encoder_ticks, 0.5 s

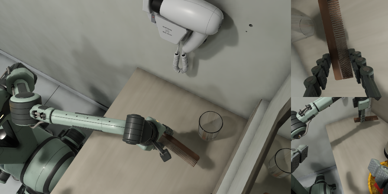R joints 97 47 -35 94 -55 89 14, 462 -117 288, 15 87 -47, 86 -35 -37, 116. L joints 132 -21 133 50 30 85 -27, 690 262 108, 14 32 -94, -15 -93 -34, 39. Torso joints 150. Camera 863 12 1050, -29 33 -90, 85 51 -8
3156,2582,1654,3112,1424,3063,2204,116,3555,1806,3565,2618,2392,3018,1738,39,150

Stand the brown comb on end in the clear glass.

3156,2582,1654,3112,1424,3063,2204,116,3524,1822,3529,2505,2293,3057,1571,29,150
